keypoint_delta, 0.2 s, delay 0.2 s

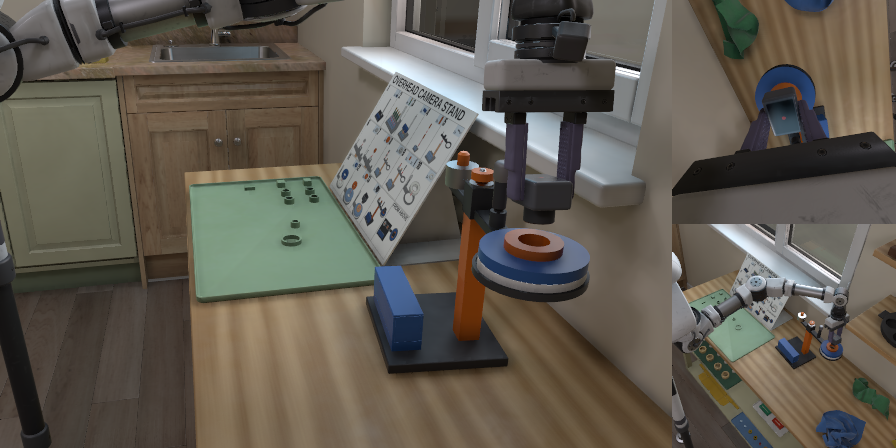R 203 203 582, 1 98 -18, -99 -1 -11, 39. Base. Camera 492, 0 39 92, 100 -1 0

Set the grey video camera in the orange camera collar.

R500505502490500498510500500 B500500500
